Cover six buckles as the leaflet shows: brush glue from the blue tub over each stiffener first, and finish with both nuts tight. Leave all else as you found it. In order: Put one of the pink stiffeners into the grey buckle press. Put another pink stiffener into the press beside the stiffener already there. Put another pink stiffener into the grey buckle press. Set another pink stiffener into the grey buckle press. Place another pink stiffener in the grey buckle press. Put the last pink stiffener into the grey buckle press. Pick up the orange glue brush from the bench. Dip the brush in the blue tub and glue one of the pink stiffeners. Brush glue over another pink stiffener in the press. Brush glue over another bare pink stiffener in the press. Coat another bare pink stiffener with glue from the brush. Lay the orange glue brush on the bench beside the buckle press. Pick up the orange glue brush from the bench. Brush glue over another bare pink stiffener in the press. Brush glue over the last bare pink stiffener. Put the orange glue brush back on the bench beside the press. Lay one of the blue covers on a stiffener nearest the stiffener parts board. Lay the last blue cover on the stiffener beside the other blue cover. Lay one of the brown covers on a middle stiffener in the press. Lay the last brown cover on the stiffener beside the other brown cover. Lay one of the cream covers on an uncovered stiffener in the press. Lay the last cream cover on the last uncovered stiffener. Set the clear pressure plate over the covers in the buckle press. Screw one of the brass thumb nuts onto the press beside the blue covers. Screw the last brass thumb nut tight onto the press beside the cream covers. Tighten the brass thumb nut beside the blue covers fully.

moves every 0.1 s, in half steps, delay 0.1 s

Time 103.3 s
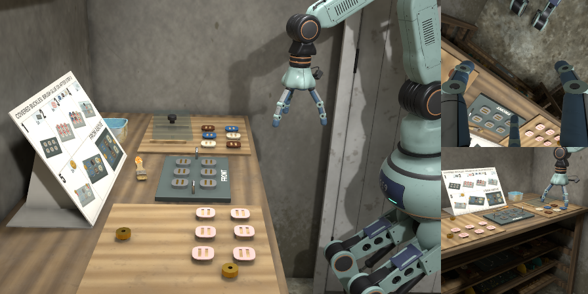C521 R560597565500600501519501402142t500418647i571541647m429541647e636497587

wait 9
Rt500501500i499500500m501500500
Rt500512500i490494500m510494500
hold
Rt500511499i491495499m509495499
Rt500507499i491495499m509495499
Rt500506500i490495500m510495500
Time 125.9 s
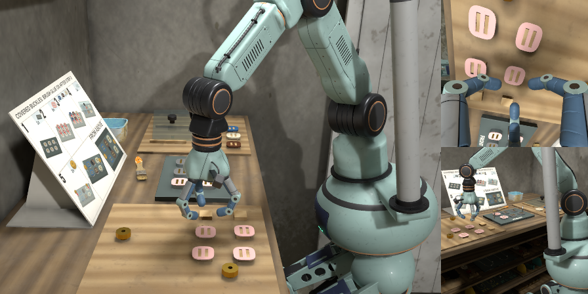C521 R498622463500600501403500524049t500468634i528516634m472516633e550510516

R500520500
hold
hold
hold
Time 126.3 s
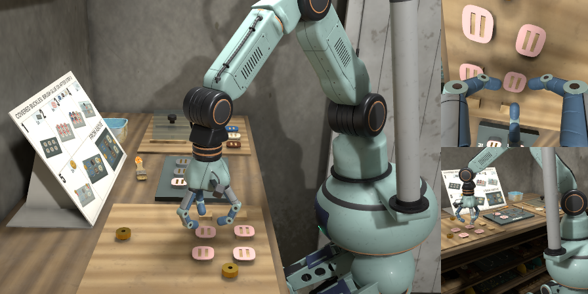C521 R498625463500600500403500524049t500468634i528516634m472516633e548512515

R498516499
R498530499
R498532499
R498524499
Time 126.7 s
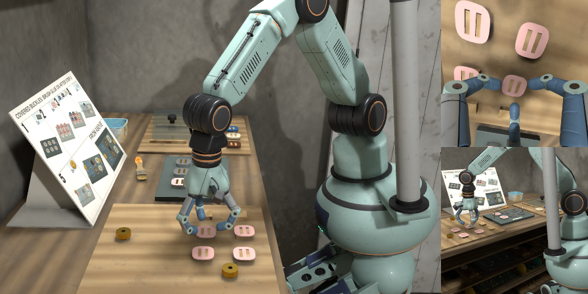C521 R498629463500600500403500524049t500468634i528516634m472516633e547513514

R498514499500502500500
hold
hold
hold
R502500501502498501500t500504499i496498499m504497499
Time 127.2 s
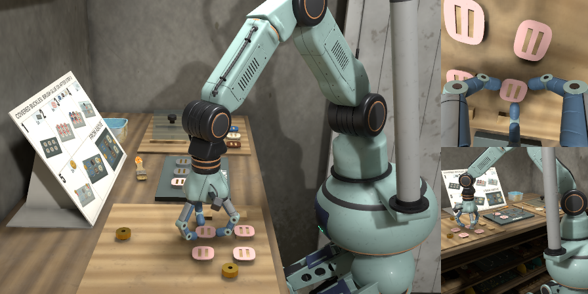C521 R498632463500600500403500525049t500468634i528516634m472516633e545515512

hold
R500500500i496498499
Ri495497500m505497500
Rt500503500i499499500m501500500
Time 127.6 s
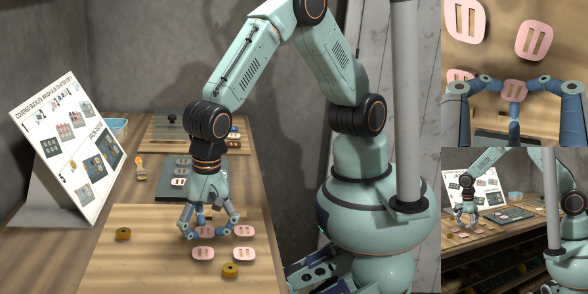C521 R498632463499600501403499524041t500472633i525515633m475514633e546515512

Rt500506498i495497497m505498497
Rm505498497
hold
R500498500t500506497i494496497m506496497
R500494500m507496497
R500486500t500507497i493495496m507495496
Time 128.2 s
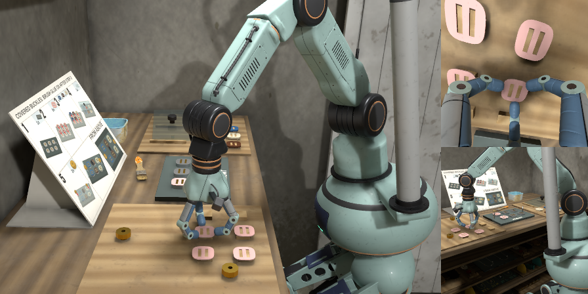C521 R498631463500600501403499524040t500473633i525515633m475514633e546515512

R500478500
R500462500t500508496i491494495m509494495
R500450504
R501444530t500509495i490494494m511494494
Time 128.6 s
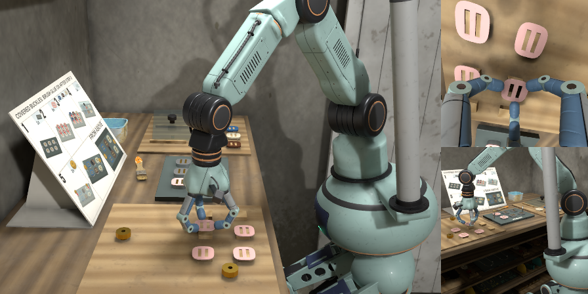C521 R498626463499600501403499524040t500473633i525515633m475514633e547513514

R501450558t500510495i489493494m511493494
R500470582i488493494m512493493
R500492596
R501500600t500511494i487492493m514492492
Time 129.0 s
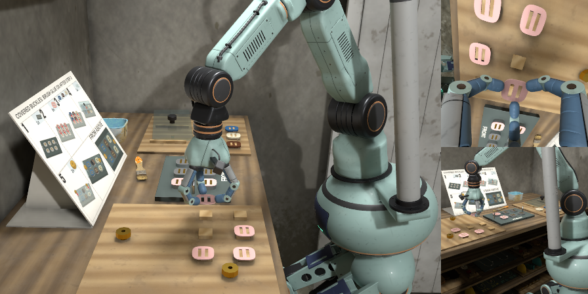C521 R498616474499600501403499524040t500473633i525515632m475514633e553506523

R500500602
R500500602t500512494i486491492
R500500602500502500500
R500500602
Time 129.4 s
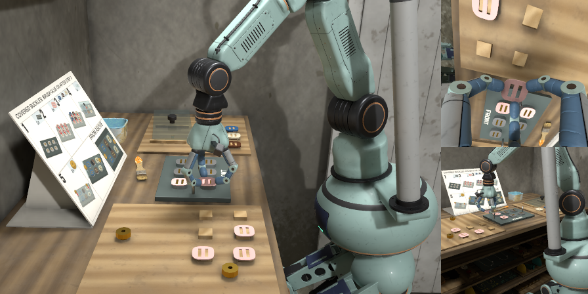C521 R498616496500600500403499524040t500473633i525515633m475514633e558501533

R501500600
R501500600
R499502599
R500508598
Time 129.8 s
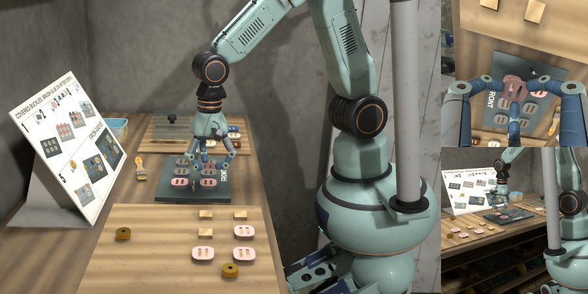C521 R498616519500600500403500525040t500473633i525515633m475514633e563499540

R499518590
R498536559
R499552530
R499550511
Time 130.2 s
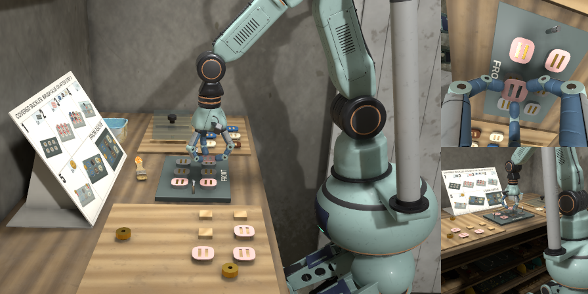C521 R498621537500600500403500525040t500473633i525515633m475514633e563499543

R499536502502500501500
R500518500
hold
hold
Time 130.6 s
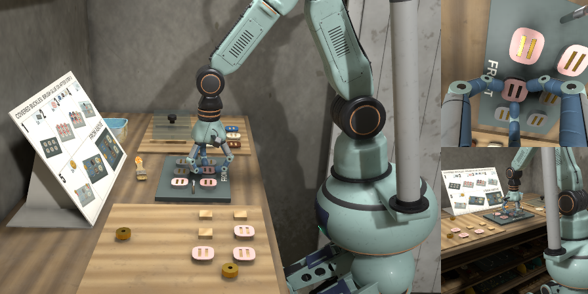C521 R498629538500600500403500525040t500473633i525515633m475514633e557501543

R504500497501504498500
R505502498501506498500
R503502499
R501502498
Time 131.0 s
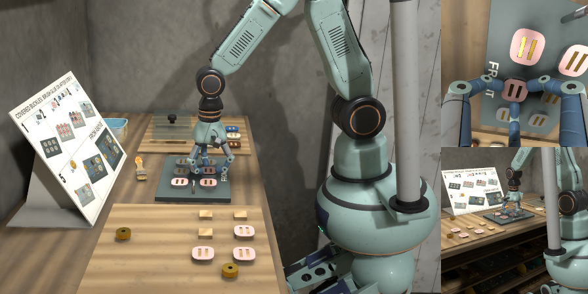C521 R499629538501600501404500527040t500473633i525515633m475514633e557501543

R501504498
R500504500
hold
hold
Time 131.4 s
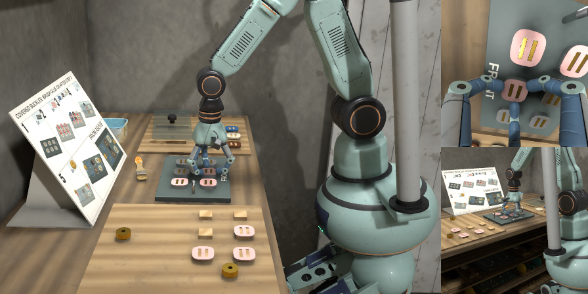C521 R499630538500600501404500527040t500473633i525515633m475514633e557501543

Rt500509495i490493495m511494494
Rt500503498i496498498m504498498
Rt500499500i501501500m499500500
Rt500496500i503502500m497502500
Rt500495500i504502502m496502501
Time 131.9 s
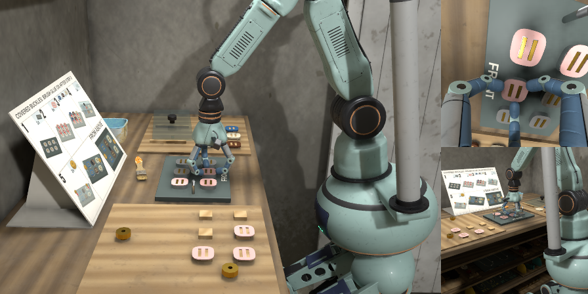C521 R499630538500600501404500527040t500473633i525515633m475514633e557501543

Rt500495501i503501501
hold
Rt500499500
R500496500
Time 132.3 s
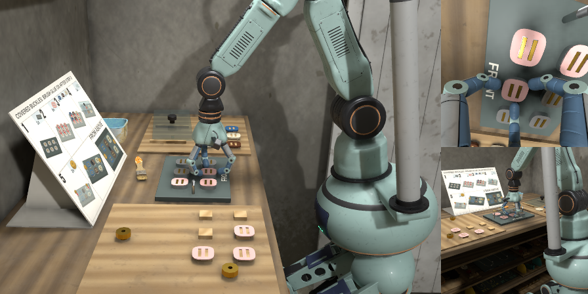C521 R499629538500600501404500527049t500467634i528517634m472516634e557501543

R500478500500502500500
R502458496500504500500
R507444481500510500500
R511438459498516499500
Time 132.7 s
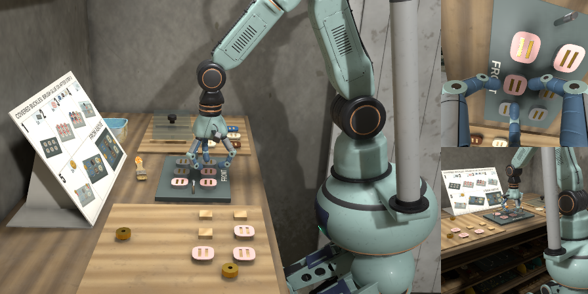C521 R499623537500600501405500530049t500468633i528517634m472516634e560500543

R519460434498518499500
R525486412501518498500
R526500404501516498500
R527502402498516499500
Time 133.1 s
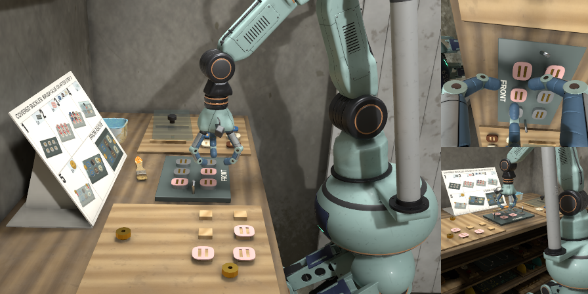C521 R503616521501600501409500542049t500468633i528517634m472516634e567497541

R529502403498516499500
R529500403498516499500
R526500404498516499500
R525500401497518501500
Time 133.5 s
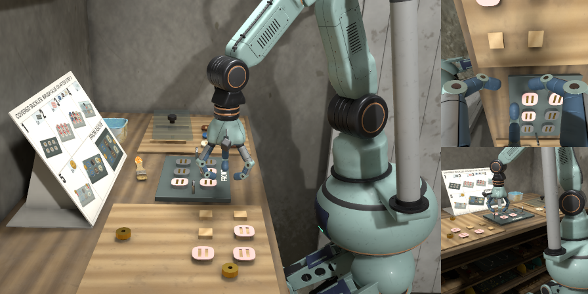C521 R510616500501600501415500553049t500468633i528517634m472516634e566498537

R527502402497518501500
R526502404498516499500
R526504404498518499500
R524508409498520499500
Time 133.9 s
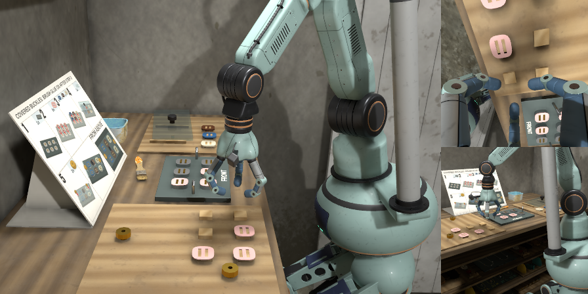C521 R515616479500600501423499564049t500468633i528517634m472516634e563500530

R519522429498514499500
R514536449
R506538474
R502532492
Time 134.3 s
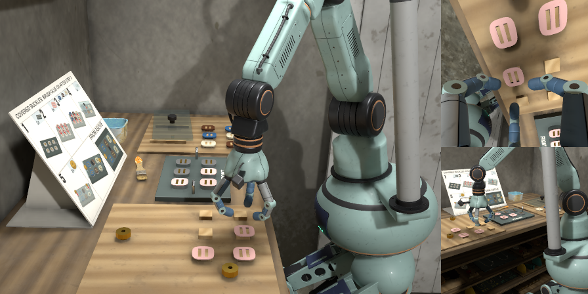C521 R519622465500600501428500570049t500468633i528517634m472516634e559504521

R499518502
hold
hold
hold
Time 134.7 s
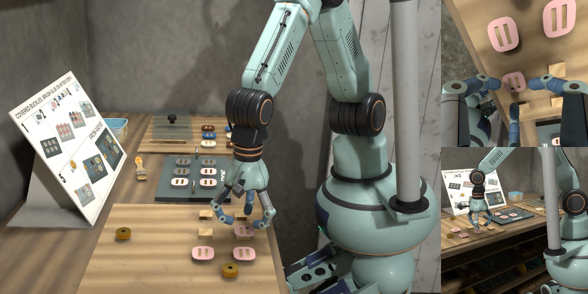C521 R519625465500600500428500570049t500468633i528517634m472516634e557505519

R501516498502500501500
R503530499501500503500
R503530499
R503524499
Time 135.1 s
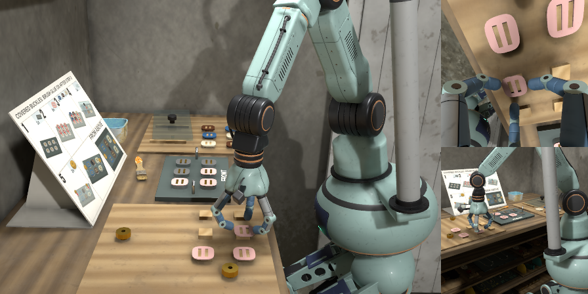C521 R520629464499600500428499570049t500468633i528517634m472516634e556506517

R501514498
hold
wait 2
R499500502t500505499i496497499m504498499
hold
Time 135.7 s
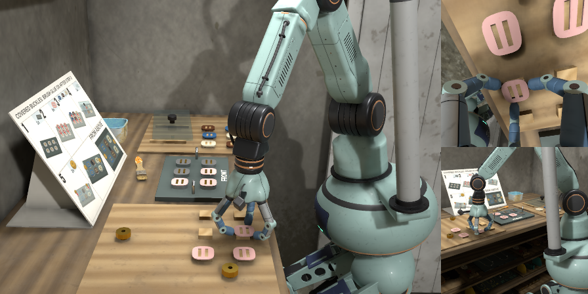C521 R520632464499600500428499570049t500468633i528517634m472516634e555507516

Rm504498499
Rt500501500i495497499m505497499
R500500500503500499500t500498500i497498498m503498498
Rt500499500i495497497m505497497
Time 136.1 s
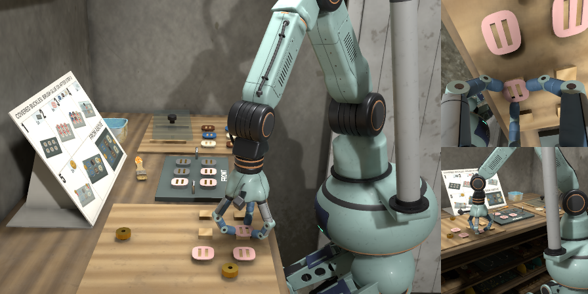C521 R520632464499600500428499570041t500472632i525514633m475515633e555507516

R500502500500500500500t500501500i496498498m503498498
R500500500i497499499
R500496500
R500494500t500502499
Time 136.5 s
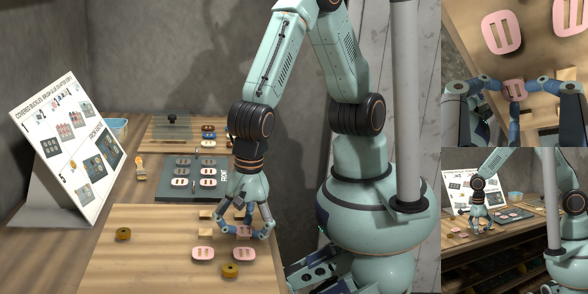C521 R520631464500600501428499570040t500470633i523514632m476514632e555507516

R500488500i499498499
R500478500m502498499
R500458500i499497499
R497444505
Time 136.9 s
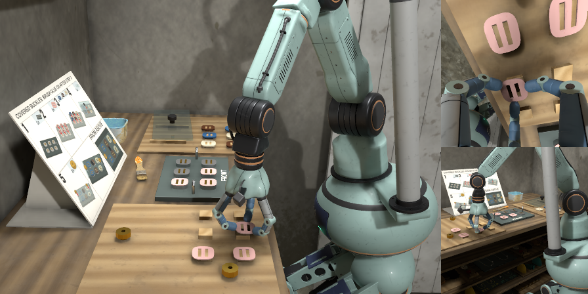C521 R520629464499600501428499570040t500470633i523513632m477514632e556506517

R484444532
R469454560m501497499
R456472583
R451492592
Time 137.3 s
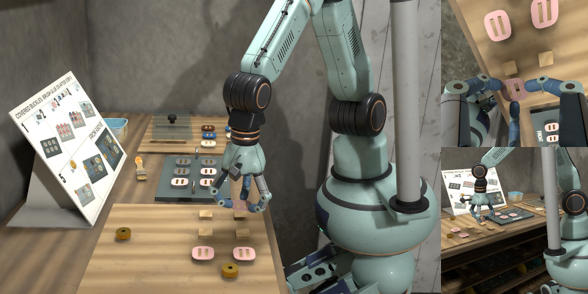C521 R516617471499600501428499570040t500469633i523513632m477513632e561502525

R449500596
R449500597t500504498i500497499m500498499
R449500596
R448502595
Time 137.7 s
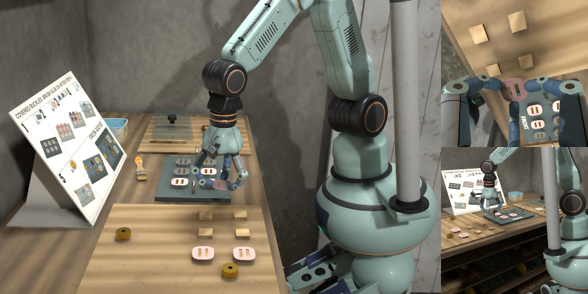C521 R505616492500600500428500570040t500469633i523513632m476513632e561500533

R448500595
R449500596502502501500
R449500596
R447500596
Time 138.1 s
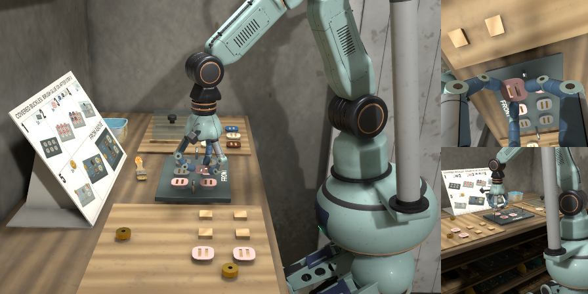C521 R494616513500600501429500570040t500469633i523513632m476513632e559500538

R448504595
R453512588
R466534561
R480554532
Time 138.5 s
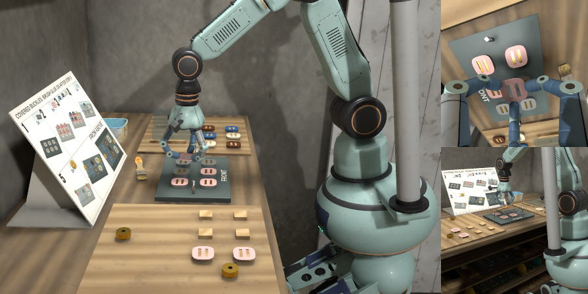C521 R483617534500600501429500570040t500469633i523513632m476513632e553503542

R491554514
R498540504
R502520501
R500506500499500502500
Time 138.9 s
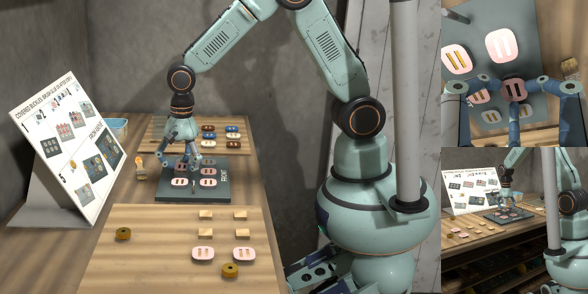C521 R480628538500600501429499570040t500469633i523513632m476513632e546507542

hold
hold
R498504499495500496500
R497506501491500491500
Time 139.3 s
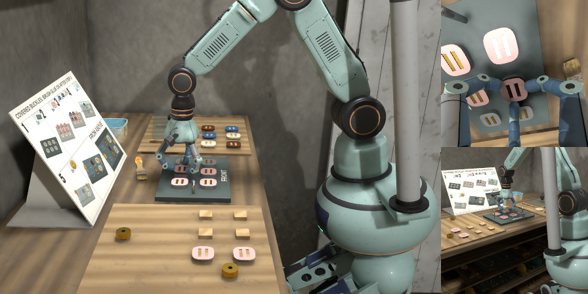C521 R480628538500600501429499570040t500469633i523513632m476513632e546508542

R497506501
R500504500
R500502500
R500504500
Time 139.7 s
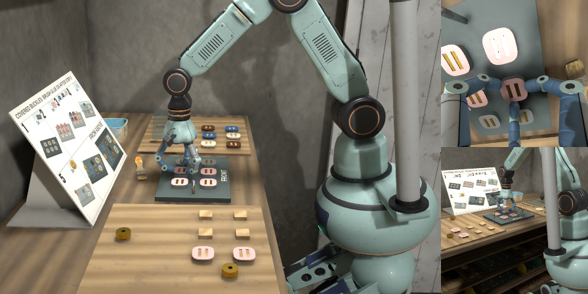C521 R480630538504600497429505570040t500469633i523513632m476513632e544509543

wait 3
Rt500502499i500499500m500499500
Rt500499500i499500500m500499500
Rt500498502i502501500m498501500
hold
Rt500500501i503502500m497502500
